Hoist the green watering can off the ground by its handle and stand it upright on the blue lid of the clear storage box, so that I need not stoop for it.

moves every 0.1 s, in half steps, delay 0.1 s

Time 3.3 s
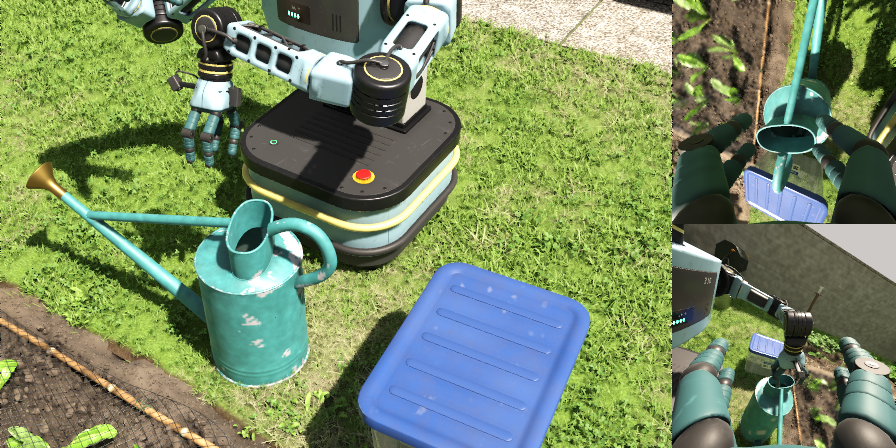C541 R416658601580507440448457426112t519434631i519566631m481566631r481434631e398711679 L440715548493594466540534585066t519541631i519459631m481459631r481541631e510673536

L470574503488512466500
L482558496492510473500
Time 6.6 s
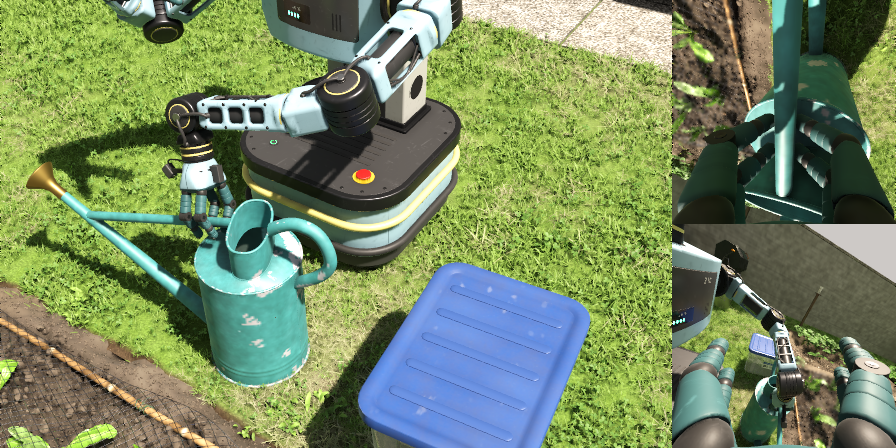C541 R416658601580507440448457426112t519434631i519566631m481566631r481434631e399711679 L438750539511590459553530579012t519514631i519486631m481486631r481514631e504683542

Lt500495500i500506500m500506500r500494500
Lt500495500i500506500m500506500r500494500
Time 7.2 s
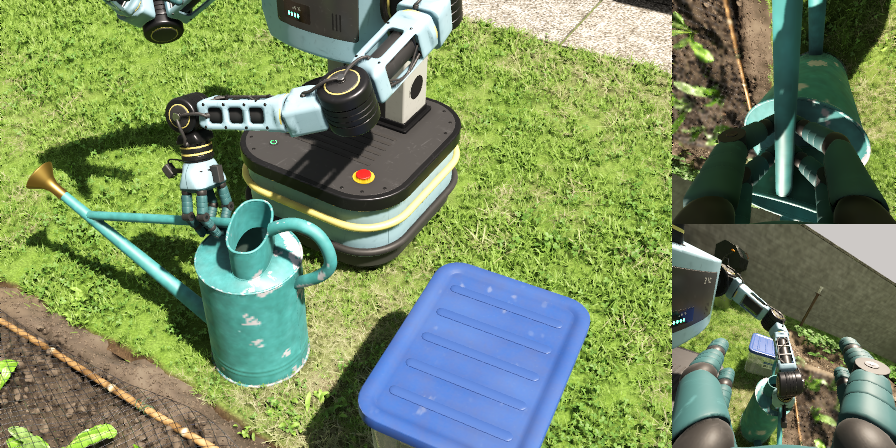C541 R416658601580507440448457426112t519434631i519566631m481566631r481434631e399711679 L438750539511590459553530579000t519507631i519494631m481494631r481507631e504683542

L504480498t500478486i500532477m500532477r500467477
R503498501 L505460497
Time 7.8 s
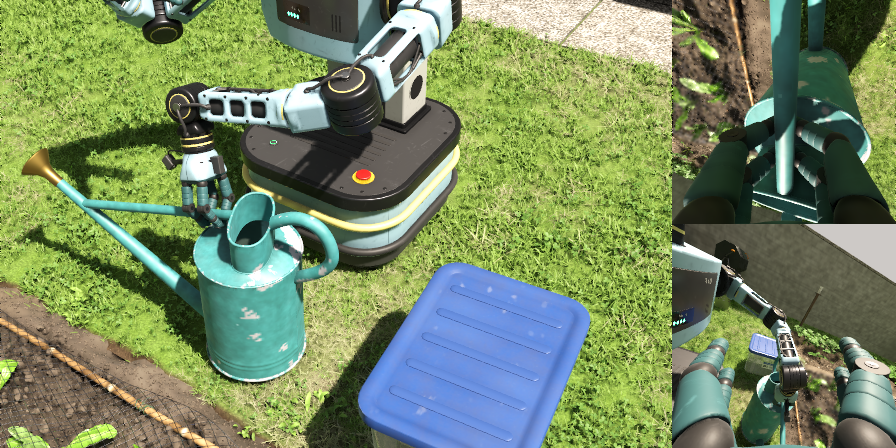C541 R416658601580507440448457426112t519434631i519566631m481566631r481434631e398711679 L439740537511591459553530579000t519505630i519496630m481496630r481506631e507679539

L518336495e515420478
Re501500502 L524336489499496498500e516394480
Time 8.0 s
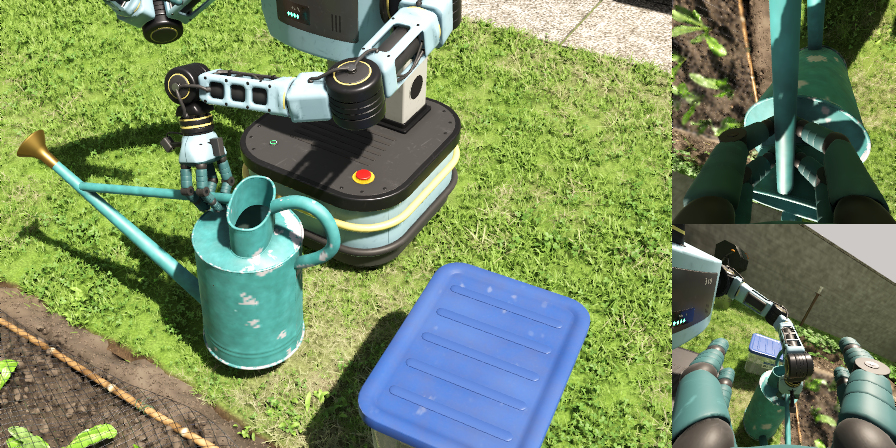C541 R416658601580507440448457426112t519434631i519566631m481566631r481434631e398711679 L441728537510591459553530579000t519506630i519496630m481496630r481506631e508674537

L530354479499494498500e522372486
L538358470499486498500e527362492
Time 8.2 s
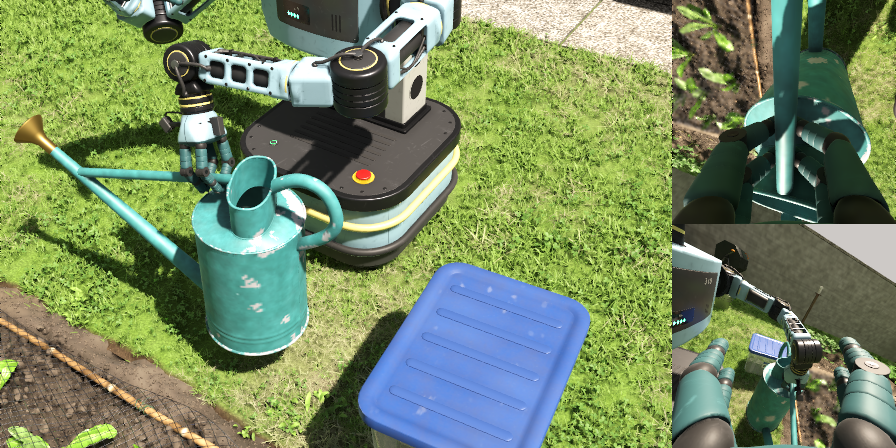C541 R416658601580507440448457426112t519434631i519566631m481566631r481434631e399711679 L443717536511590459552530580000t519506630i519496630m481496630r481506631e510665536

L545342466501482497500e538360499
L557348455501474497500e547364506
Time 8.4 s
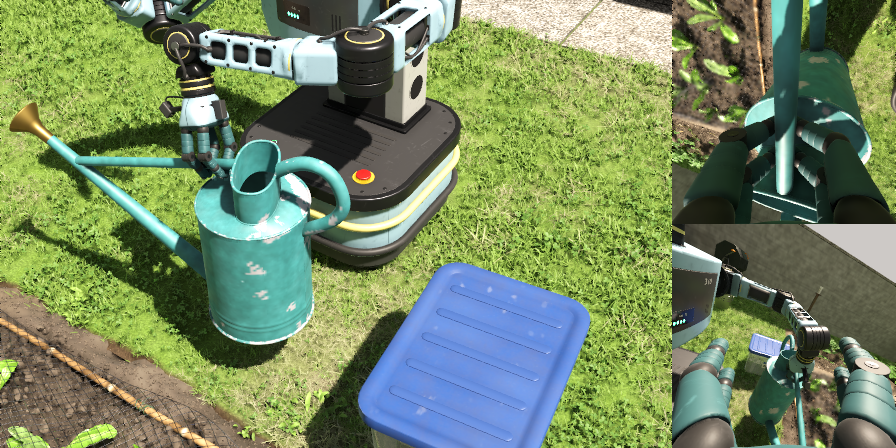C541 R416658601580507440448457426112t519434631i519566631m481566631r481434631e398711679 L446708533513590459549530582000t519506630i519496630m481496630r481506631e512655535

L565358448502470499500e555382509
L569384446500470500500e557408508
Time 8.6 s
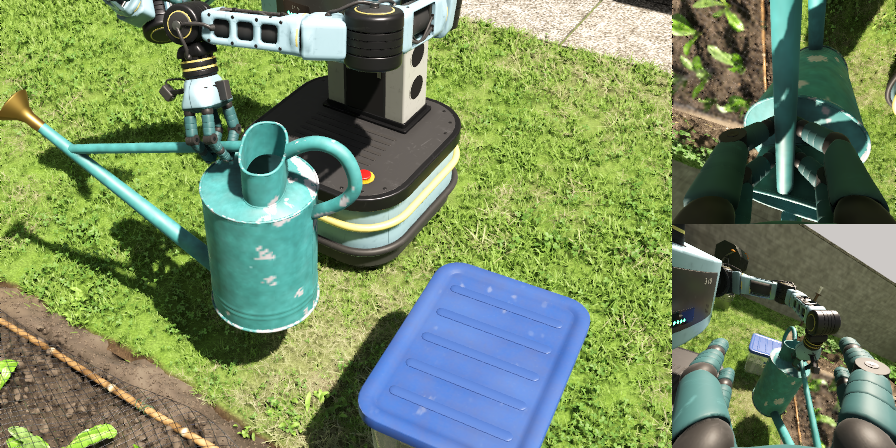C541 R416658601580507440448457426112t519434631i519566631m481566631r481434631e399711679 L450697529516590460543530585000t519506630i519496630m481496630r481506631e517645535

L563406449500474500500e552428508
L551430460499480498500e541448507
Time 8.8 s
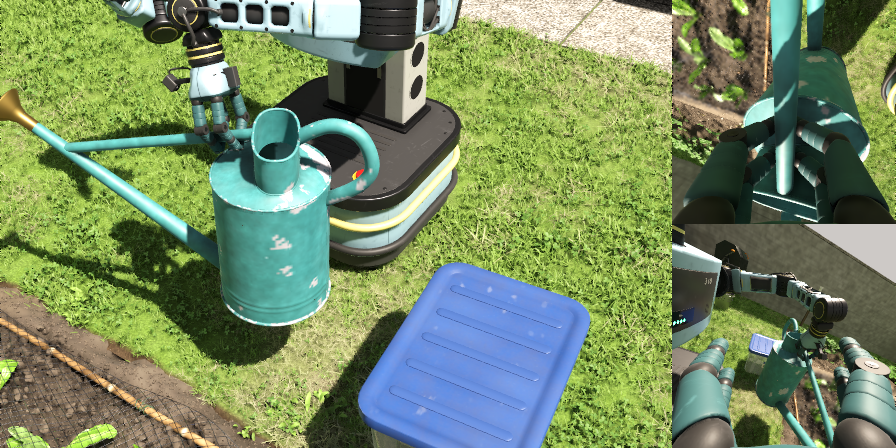C541 R416658601580507440448457426112t519434631i519566631m481566631r481434631e398711679 L455690525518591462537530588000t519506630i519496630m481496630r481506631e521640535

L537450473499486498500e528466505
L524466485e515482503
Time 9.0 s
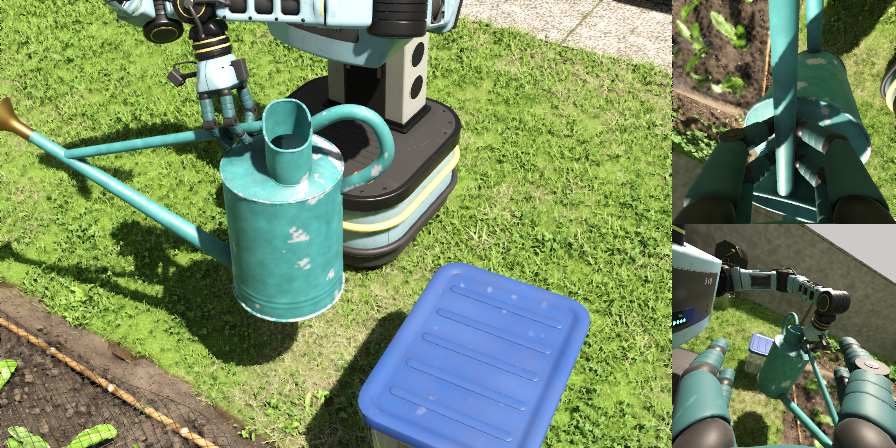C541 R416658601580507440448457426112t519434631i519566631m481566631r481434631e399711679 L459686522520590462533530590000t519506630i519496630m481496630r481506631e524636536

L512476493500496500500e506490503
Le501496502
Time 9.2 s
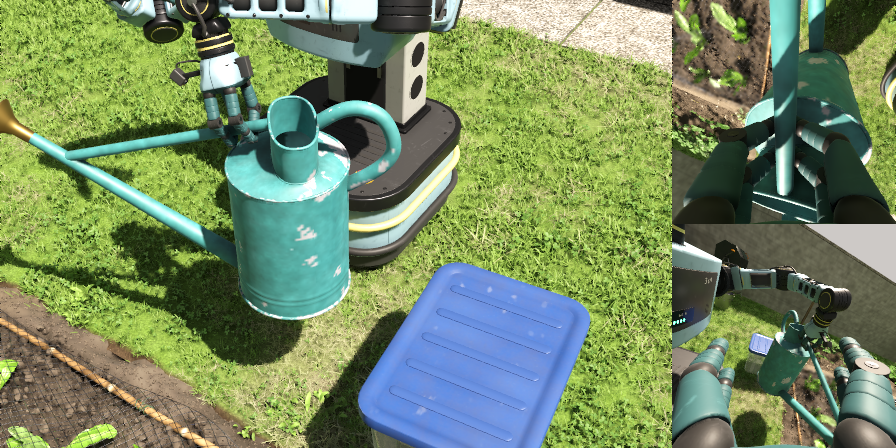C541 R416658601580507440448457426112t519434631i519566631m481566631r481434631e399711679 L460685521521590462532530590000t519506630i519496630m481496630r481506631e525636536

L502486504
hold
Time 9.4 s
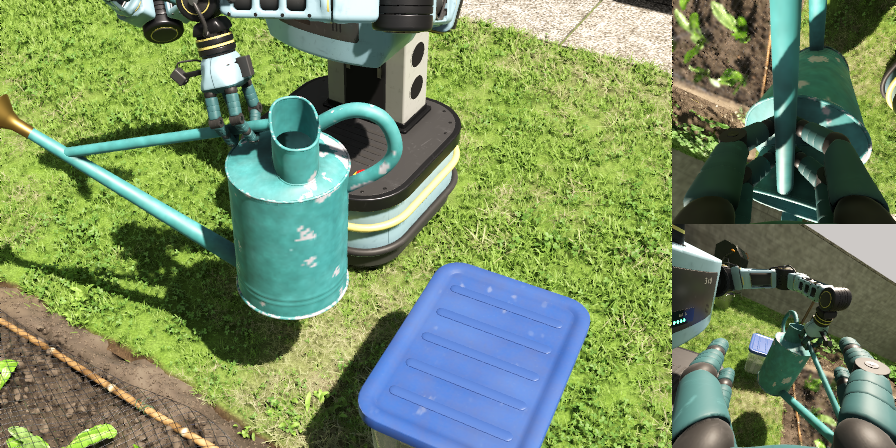C541 R416658601580507440448457426112t519434631i519566631m481566631r481434631e399711679 L460685521521590463531530590000t519506630i519496630m481496630r481506631e525636536

hold
hold
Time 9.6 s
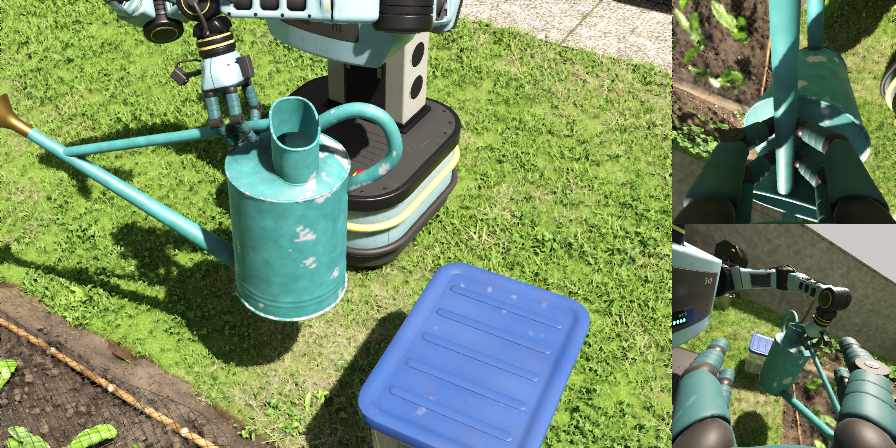C541 R416658601580507440448457426112t519434631i519566631m481566631r481434631e399711679 L460685521521590463531530590000t519506630i519496630m481496630r481506631e525636536

L502486504502500499500
L503484501
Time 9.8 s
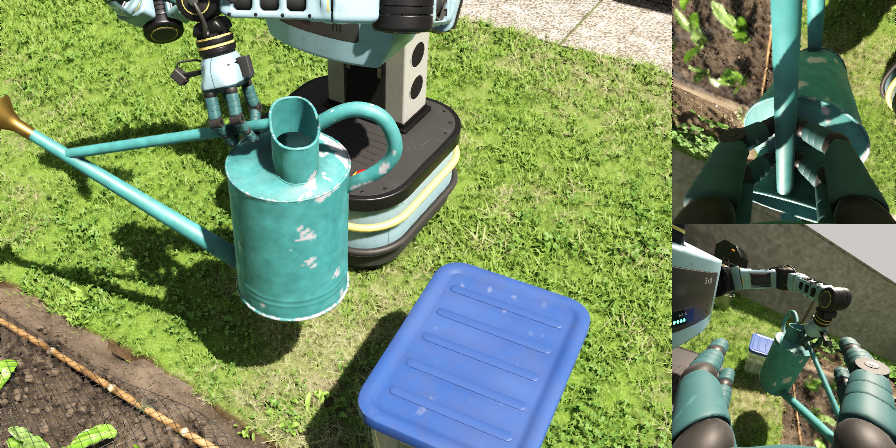C541 R416658601580507440448457426112t519434631i519566631m481566631r481434631e399711679 L461685521521590463532530590000t519506630i519496630m481496630r481506631e525636536

L508482498
L518476490500498500500
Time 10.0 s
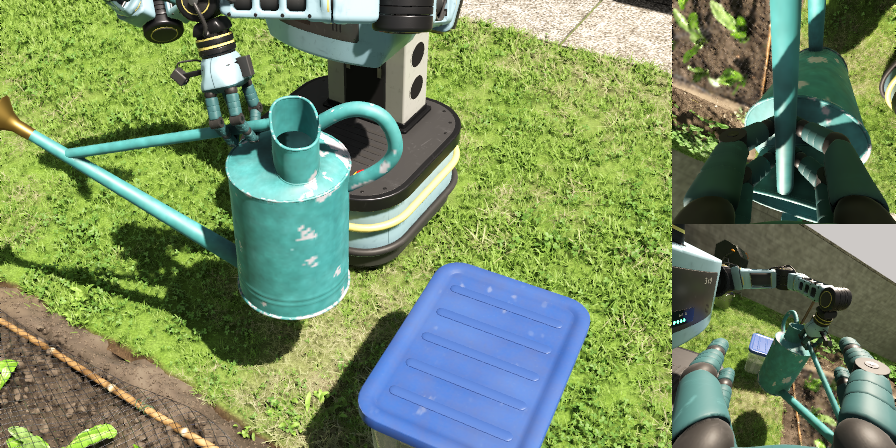C541 R416658601580507440448457426112t519434631i519566631m481566631r481434631e399711679 L461685520521591463532529590000t519506630i519496630m481496630r481506631e526636536

L532468483e528484501
L547460470500496500500e543472504
